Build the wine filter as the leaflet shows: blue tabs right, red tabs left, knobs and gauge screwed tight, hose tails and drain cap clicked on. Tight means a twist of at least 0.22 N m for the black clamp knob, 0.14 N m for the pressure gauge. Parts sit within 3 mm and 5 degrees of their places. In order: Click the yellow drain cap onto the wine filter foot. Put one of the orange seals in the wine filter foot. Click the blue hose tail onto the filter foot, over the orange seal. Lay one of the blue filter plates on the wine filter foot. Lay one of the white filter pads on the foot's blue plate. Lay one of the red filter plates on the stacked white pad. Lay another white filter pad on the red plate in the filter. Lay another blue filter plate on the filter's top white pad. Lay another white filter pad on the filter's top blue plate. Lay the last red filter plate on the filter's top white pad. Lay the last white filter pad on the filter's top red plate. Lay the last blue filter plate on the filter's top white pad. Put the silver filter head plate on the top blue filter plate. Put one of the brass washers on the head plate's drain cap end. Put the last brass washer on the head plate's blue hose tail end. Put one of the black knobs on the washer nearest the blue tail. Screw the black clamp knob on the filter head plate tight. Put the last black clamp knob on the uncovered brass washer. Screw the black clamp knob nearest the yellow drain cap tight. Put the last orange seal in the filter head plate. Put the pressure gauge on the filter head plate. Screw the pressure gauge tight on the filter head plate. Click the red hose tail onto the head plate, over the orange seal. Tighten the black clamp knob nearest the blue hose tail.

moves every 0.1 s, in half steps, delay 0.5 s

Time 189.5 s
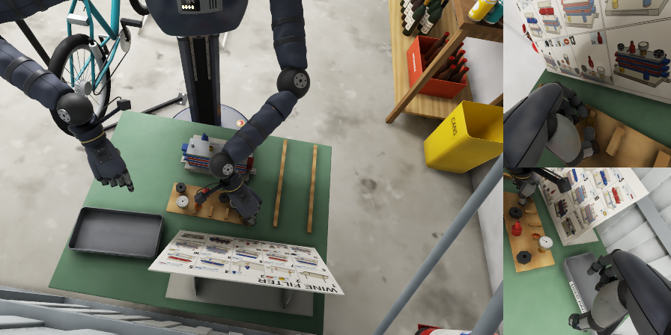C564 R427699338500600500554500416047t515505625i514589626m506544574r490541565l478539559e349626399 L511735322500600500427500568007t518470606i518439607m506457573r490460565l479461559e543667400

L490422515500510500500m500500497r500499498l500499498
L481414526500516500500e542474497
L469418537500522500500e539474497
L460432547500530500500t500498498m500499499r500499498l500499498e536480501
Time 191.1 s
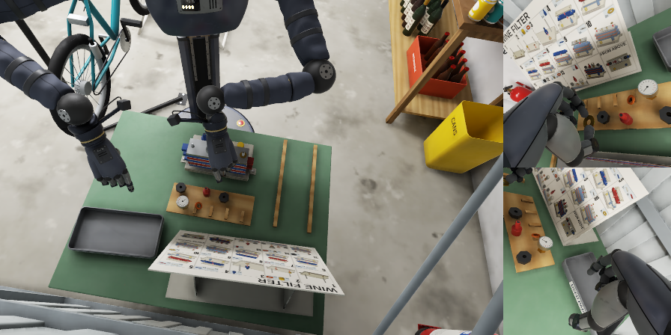C564 R427699338500600500554500416047t515505625i514589626m506544574r490541565l478539559e349627399 L487704350500600499479501598006t518469606i518439608m506456565r490458557l478459552e559660401

L466510540502526501500
L479512524500516500500
L491514513500508500500
L498508506
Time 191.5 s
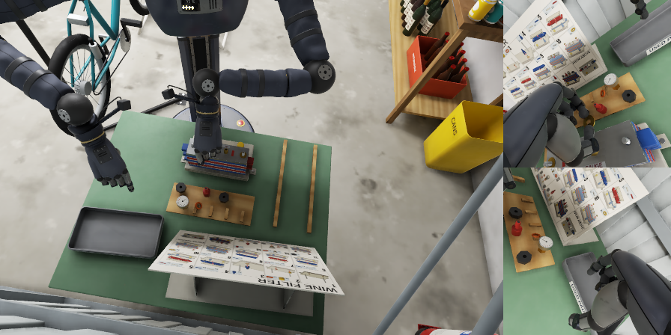C564 R427699338500600500554500416047t515505625i514589626m506544574r490541565l478539559e349627399 L477703362500600499506501600006t518469606i518439608m506456565r490458557l478459552e559661401

hold
L500500500
hold
hold
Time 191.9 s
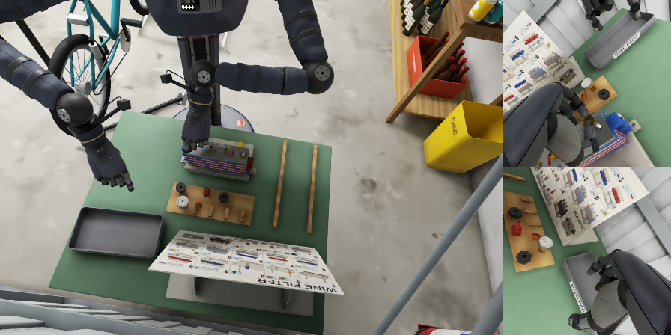C564 R427699338500600500554500416047t515505625i514589626m506544574r490541565l478539559e349626399 L471705370500600499522501598006t518469606i518439608m506456565r490458557l478459552e558661401

L501500498501500496500
L500502497499500492500
L500504497496500486500
L500506497494500482500
L498508499495500485500
L500510500498500490500
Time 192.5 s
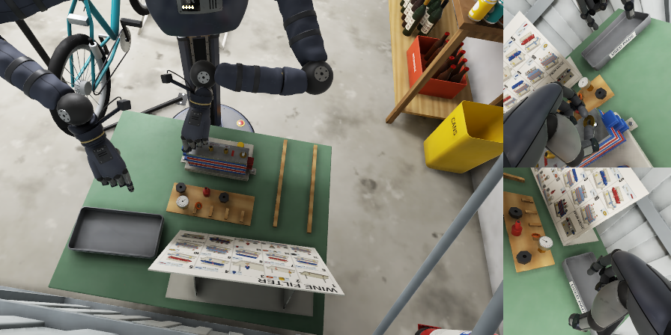C564 R427699338500600500554500416047t515505625i514589626m506544574r490541565l478539559e349626399 L471706370500600500522501597006t518469606i518439608m506456565r490458557l478459552e557661401

L500512500500500494500
L503514500
R500500500 L500512500
L500510500
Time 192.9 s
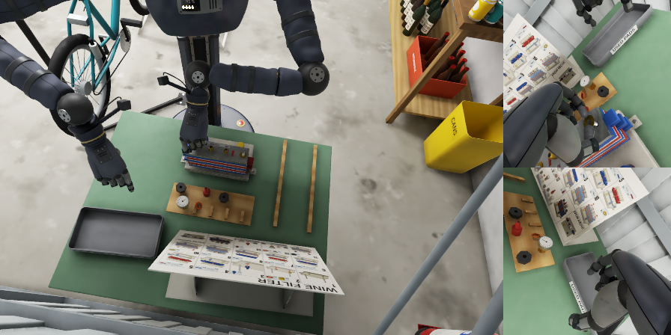C564 R427699338500600500554500416047t515505625i514589626m506544574r490541565l478539559e349626399 L471707369510599497522501597006t518469606i518439608m506456565r490458557l478459552e553660399

L500506500
hold
hold
Lt500499499i500502499
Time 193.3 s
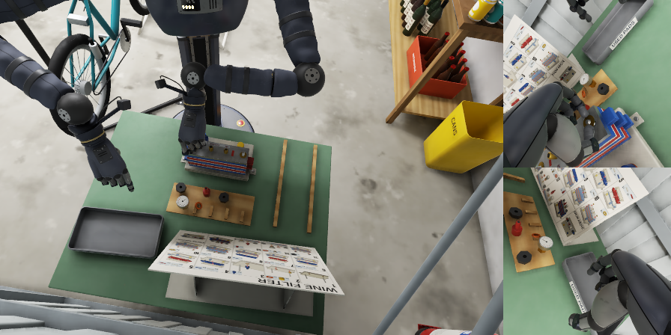C564 R427699338500600500554500416047t515505625i514589626m506544574r490541565l478539559e349626399 L471709369514599496523501597006t518469606i518439608m506456565r490458557l478459552e552661399

Lt500499500i500501500
Lt500502500i500498500
Lt500503500i500497500
Lt500505501i500495500
Lt499506501i499493500m500500502r500500502l500501501
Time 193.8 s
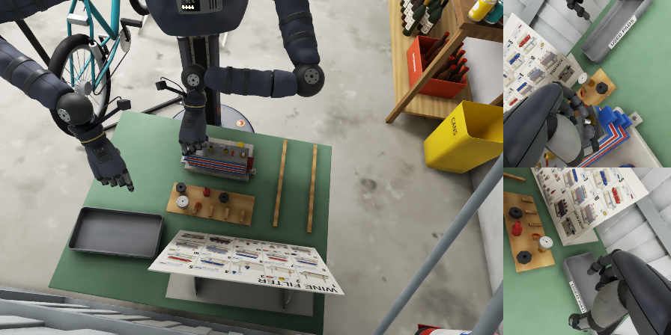C564 R427699338500600500554500416047t515505625i514589626m506544574r490541565l478539559e349626399 L471710369514599496522501597006t518469606i518439608m506456565r490458557l478459552e552661399

L500500500t499504500m500501505r500501504l501502503
Li499497499m500501507l500501502
Lm500500506r500502504l501502503
Lm500500504l500501505
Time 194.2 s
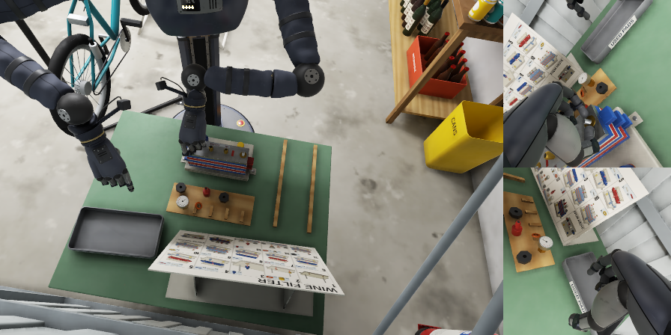C564 R427699338500600500554500416047t515505625i514589626m506544574r490541565l478539559e349626399 L471710369514599496522501597010t518471606i518437608m506456565r490458557l478459552e552661399

R504504501500494500500t500507500i500493500 L502496501r500500502
R514508502500484500500t500511500i500489500 L503486500r500500502
R529518506500468500500t500510500i500489500 L514474499m500500501
R545528509500448500500t501500500i501499500 L535466499499498502500r500500502e534478500
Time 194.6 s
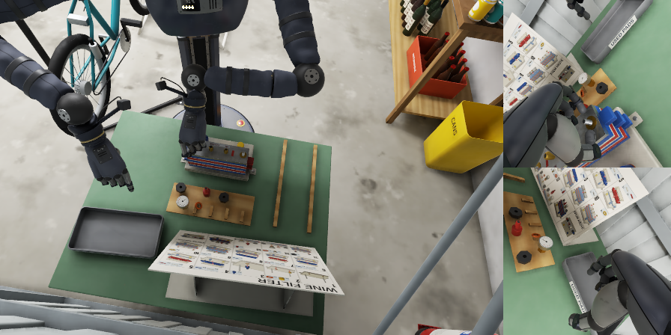C564 R427699338500600500554500416047t515505625i514589626m506544574r490541565l478539559e349626399 L471710369514599496522501597017t517476607i517431608m506457571r490459561l478460554e552661399

R555536510500434500500t501508499i501491499m500500498r500500499l501500499e533500455 L559468498500496503500e559474511
R560538509500428500500t500502500i500497500m500500501r500500501l501500500 L581476498502498504500e580476526
R562538508498428499500t500503500m500500501 L595486497502498504500e593480542
R562538511500428497500m500500501 L602494498502498504500e596478553
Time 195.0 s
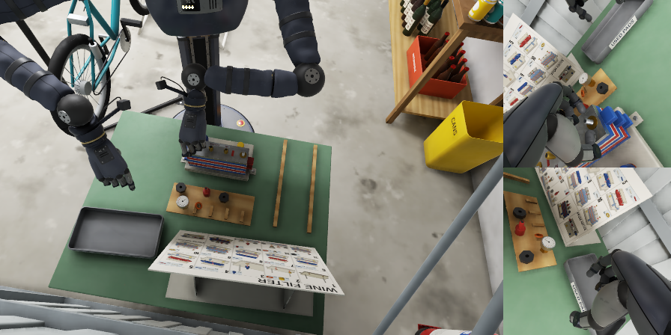C564 R429700338499600500560500420035t515512625i514581626m506544574r490541565l478539559e350627397 L472708369514599496523501597017t517476606i517431607m506457574r491460564l478461559e553660399

R561538512501426498500t500501500 L602496498502496504500e593476561
R561540512500424500500 L602496498500496506500e591472569
R559542511498428499500 L605496497500498506500e587466577
R552544510498438499500 L608496497502498504500
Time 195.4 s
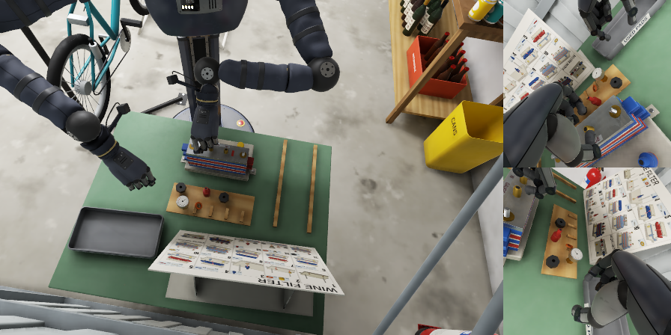C564 R441708340499600500591501458027t515517624i515575625m506544574r490540566l479539559e359628386 L485702369512599496521501598017t517476606i517431607m506457574r491460566l478461559e569655404

R538540508498454499500 L606494499502496504500
R522530505500474500500 L606494499502496504500
R509518502500488500500 L606496499502496504500
R500508500 L606496499500496506500
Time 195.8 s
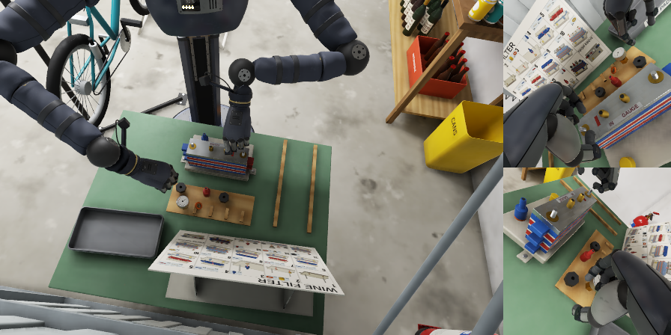C564 R454717342500600500599500511027t515518625i515576626m506544574r490541566l479539559e373637376 L507702368508600497519501598017t517476606i517431607m506457574r491460566l478461559e589649418

L605496497500498506500e534458577
L602496498502498504500
R500500500 L588496496502496504500
L562498498
